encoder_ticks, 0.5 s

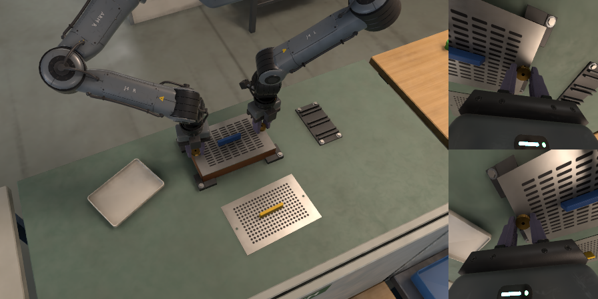R joints 52 61 -91 123 -68 -33 157, 281 -265 66, 0 1 -100, 21 98 1, 29. L joints 88 -8 -130 104 -52 -11 -153, 281 -31 65, 0 0 -100, -13 99 0, 29. Torso joints 579. Base. Camera 924 -452 1087, -50 22 -84, 41 91 0
2641,2739,1011,3445,1271,1668,3840,29,3047,1952,572,3231,1456,1922,307,29,579,0,0,2048

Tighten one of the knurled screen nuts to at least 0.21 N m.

2640,2739,1013,3445,1269,1668,3863,44,3050,1950,569,3232,1460,1924,287,44,579,0,0,2048
